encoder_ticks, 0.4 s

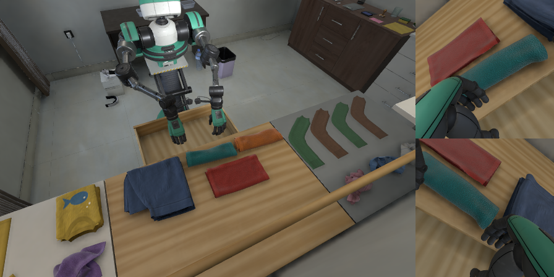R joints 88 20 -75 51 68 -73 36, 679 -124 900, -27 10 -96, 96 -4 -28, 50, tips 15 14 124, 21 79 125, 4 79 125, -13 80 121, -27 82 110. L joints 90 -1 -67 24 63 -70 23, 700 51 901, -28 -8 -96, -96 5 27, 46, tips 15 -16 125, 21 -77 125, 4 -77 125, -13 -77 121, -27 -80 109. Torso joints 230. Base. Camera 1338 -265 1738, -55 25 -80, 40 92 1
3053,2272,1189,2628,2821,1218,2455,50,15,14,124,21,79,125,4,79,125,-13,80,121,-27,82,110,3072,2041,1284,2326,2761,1249,2312,46,15,-16,125,21,-77,125,4,-77,125,-13,-77,121,-27,-80,109,230,0,0,2048

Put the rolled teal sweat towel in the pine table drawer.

3053,2273,1190,2630,2821,1218,2455,50,15,14,124,21,79,125,4,79,125,-13,80,121,-27,82,110,3071,2043,1284,2330,2760,1249,2314,46,15,-16,125,21,-77,125,4,-78,125,-12,-77,122,-27,-80,109,230,61,8,2049
